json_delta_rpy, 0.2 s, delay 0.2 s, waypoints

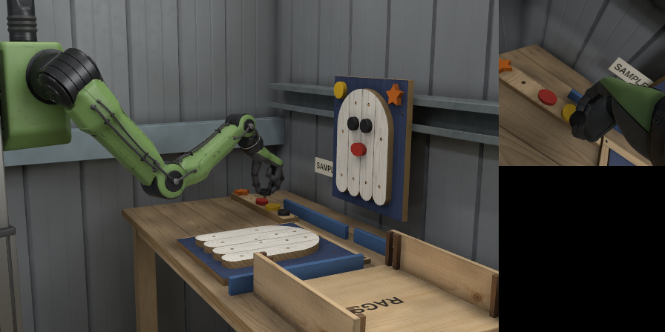R 658 -202 91, 0 8 -100, 97 -25 -2, 27, tips 15 26 124, 24 67 125, 6 68 125, -10 43 56. Base. Camera -588 -1372 486, 70 69 -19, 70 -71 0

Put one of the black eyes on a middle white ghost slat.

{"arm": {"position": {"x": -64.5, "y": -75.1, "z": 1.5}, "rotation": {"roll": 0.9, "pitch": 0.5, "yaw": -17.7}, "grip": 0.14, "thumb": {"thumb_x": 1.7, "thumb_y": 17.8, "thumb_z": -4.6}, "index": {"index_x": -1.4, "index_y": -9.3, "index_z": -2.3}, "middle": {"middle_x": -0.2, "middle_y": -8.5, "middle_z": -3.0}, "ring": {"ring_x": 0.0, "ring_y": 0.1, "ring_z": -0.1}}, "base": {"forward": 0.0, "left": 0.0, "turn_left": -0.1}}
